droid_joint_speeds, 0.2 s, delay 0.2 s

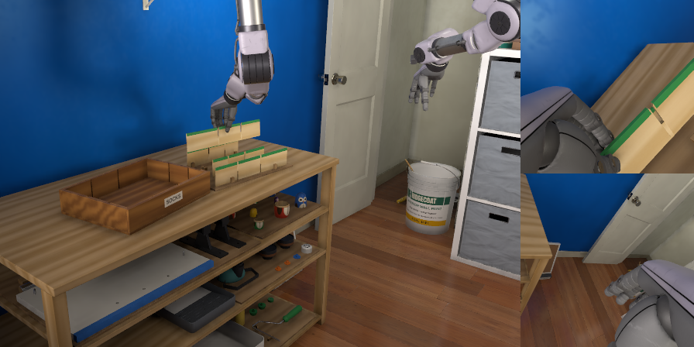R joints -55 30 133 -1 -41 31, 220 -340 1048, 0 0 -100, 100 0 0, 96, tips 15 -12 123, 26 105 124, 5 106 125, -16 106 122, -40 102 103. L joints -10 -6 82 -40 -40 52, 415 280 907, 7 5 -100, -86 -51 -8, 0, tips 15 -42 123, 21 -56 125, 5 -53 125, -11 -50 122, -29 -51 110. Torso joints 786. Base. Camera -1400 210 1377, 94 -3 -33, -2 -100 2

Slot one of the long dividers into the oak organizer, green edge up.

[0.01, 0.00, 0.00, 0.00, 0.00, 0.00, 0.00, 0.000, 0.000, 0.000, 0.000, 0.000, 0.000, 0.000, 0.000, 0.000, 0.000, 0.000, 0.000, 0.000, 0.000, 0.000, -0.48, 0.62, 0.61, 1.96, 0.28, -2.08, 1.00, 0.000, 0.000, 0.000, 0.000, 0.000, 0.000, 0.000, 0.000, 0.000, 0.000, 0.000, 0.000, 0.000, 0.000, 0.000, 0.000, 0.000, 0.000, 0.00]
